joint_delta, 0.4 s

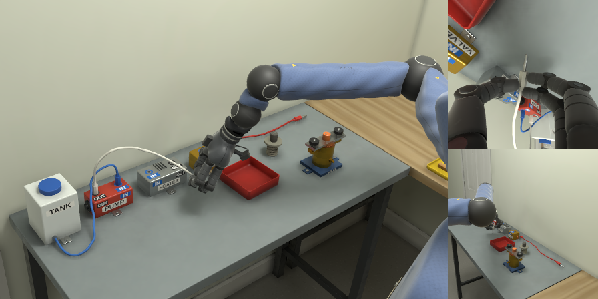R joints 93 47 -90 109 -66 -9 13, 834 -159 70, 37 28 -89, -72 68 -8, 7, tips 0 -18 158, 15 15 160, -15 8 160. Torso joints 607. Base. Camera -104 751 1072, 56 -61 -56, -70 -71 6

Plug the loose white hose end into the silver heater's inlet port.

R482498508544567334593493t500508496i500493497m500493496 T499 B500500500
